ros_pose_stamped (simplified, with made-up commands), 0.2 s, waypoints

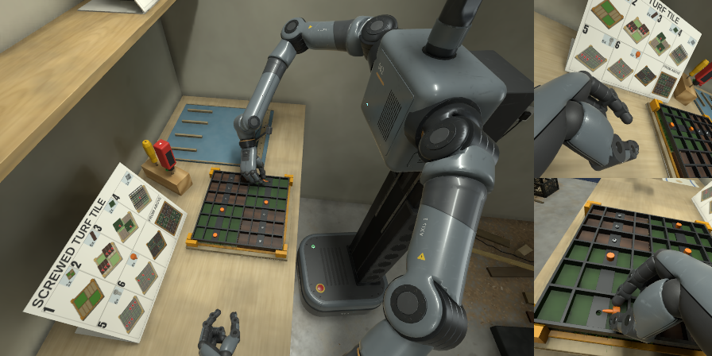R 437 -103 912, -43 10 -90, 39 92 -8, 1, tips 17 34 124, 25 59 125, 6 44 75, -13 40 67. L 543 404 1009, -16 -90 -41, -98 10 18, 11, tips 17 -27 123, 25 -65 125, 6 -44 75, -13 -40 67. Base. Camera 448 561 1726, -3 -63 -77, -100 5 0
right_pose: {position: {x: 0.4369, y: -0.1026, z: 0.9123}, orientation: {x: -0.202, y: -0.953, z: -0.007, w: 0.226}}
right_gripper: {position: 0.0007}
right_thumb: {thumb_x: 0.0170, thumb_y: 0.0339, thumb_z: 0.1236}
right_index: {index_x: 0.0245, index_y: 0.0587, index_z: 0.1252}
right_middle: {middle_x: 0.0056, middle_y: 0.0436, middle_z: 0.0749}
right_ring: {ring_x: -0.0131, ring_y: 0.0403, ring_z: 0.0668}
left_pose: {position: {x: 0.5429, y: 0.4038, z: 1.0087}, orientation: {x: 0.598, y: -0.587, z: 0.307, w: 0.450}}
left_gripper: {position: 0.0110}
left_thumb: {thumb_x: 0.0168, thumb_y: -0.0272, thumb_z: 0.1233}
left_index: {index_x: 0.0252, index_y: -0.0653, index_z: 0.1249}
left_middle: {middle_x: 0.0056, middle_y: -0.0440, middle_z: 0.0746}
left_ring: {ring_x: -0.0131, ring_y: -0.0405, ring_z: 0.0667}
base: {forward: 0.0000, left: 0.0000, turn_left: 0.000}

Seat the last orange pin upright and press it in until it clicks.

right_pose: {position: {x: 0.4365, y: -0.1023, z: 0.9098}, orientation: {x: -0.210, y: -0.951, z: -0.008, w: 0.226}}
right_thumb: {thumb_x: 0.0169, thumb_y: 0.0335, thumb_z: 0.1236}
right_index: {index_x: 0.0247, index_y: 0.0586, index_z: 0.1252}
right_middle: {middle_x: 0.0056, middle_y: 0.0436, middle_z: 0.0750}
right_ring: {ring_x: -0.0131, ring_y: 0.0399, ring_z: 0.0660}
left_pose: {position: {x: 0.5430, y: 0.4038, z: 1.0087}, orientation: {x: 0.598, y: -0.587, z: 0.307, w: 0.450}}
left_thumb: {thumb_x: 0.0162, thumb_y: -0.0264, thumb_z: 0.1231}
left_index: {index_x: 0.0253, index_y: -0.0658, index_z: 0.1248}
left_middle: {middle_x: 0.0056, middle_y: -0.0440, middle_z: 0.0739}
left_ring: {ring_x: -0.0131, ring_y: -0.0405, ring_z: 0.0668}
